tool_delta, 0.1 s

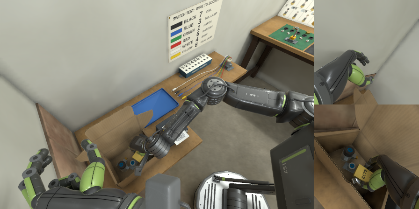R -129 713 244, -1 100 1, -84 -1 55, 40, tips 14 17 124, 24 72 125, 6 72 125, -10 43 56, -22 41 51. L -169 246 88, -49 26 83, 87 24 44, 46, tips 15 -16 124, 24 -77 125, 6 -77 125, -10 -40 66, -21 -39 60. Base. Camera 758, -6 81 59, 100 7 0

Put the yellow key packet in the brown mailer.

R500500502500500500487t500502500i500500500m500500500r500500500l501500500 L500500499t500500500i500500500m500500500r500500500l500500499 B500500500
